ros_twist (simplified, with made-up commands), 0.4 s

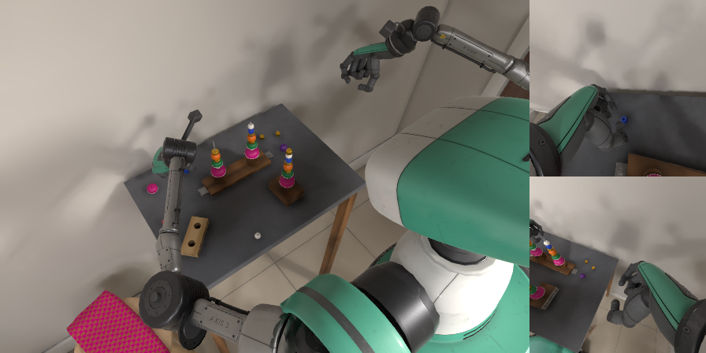R 515 -274 208, -12 41 -90, 99 0 -14, 17, tips 17 24 106, 17 69 108, 7 44 74, -10 40 66, -21 39 60. L 692 170 28, 5 -33 -94, -86 -49 12, 13, tips 17 -27 106, 18 -67 108, 7 -43 75, -10 -40 66, -21 -39 59. Base. Camera 39 348 841, 48 -34 -81, -59 -81 -1

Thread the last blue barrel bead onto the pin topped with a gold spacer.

right_twist: {linear: {x: 0.000, y: 0.000, z: 0.000}, angular: {x: 0.00, y: 0.00, z: 0.00}}
right_gripper: {position: 0.017}
right_thumb: {thumb_x: 0.000, thumb_y: 0.000, thumb_z: 0.000}
right_index: {index_x: 0.000, index_y: 0.000, index_z: 0.000}
right_middle: {middle_x: 0.000, middle_y: 0.000, middle_z: 0.000}
right_ring: {ring_x: 0.000, ring_y: 0.000, ring_z: 0.000}
right_little: {little_x: 0.000, little_y: 0.000, little_z: 0.000}
left_twist: {linear: {x: 0.001, y: -0.007, z: -0.017}, angular: {x: 0.00, y: 0.01, z: 0.00}}
left_gripper: {position: 0.013}
left_thumb: {thumb_x: 0.000, thumb_y: 0.000, thumb_z: 0.000}
left_index: {index_x: 0.000, index_y: 0.000, index_z: 0.000}
left_middle: {middle_x: 0.000, middle_y: 0.000, middle_z: 0.000}
left_ring: {ring_x: 0.000, ring_y: 0.000, ring_z: 0.000}
left_little: {little_x: 0.000, little_y: 0.000, little_z: 0.000}
cmd_vel: {linear: {x: 0.000, y: 0.000}, angular: {z: 0.000}}
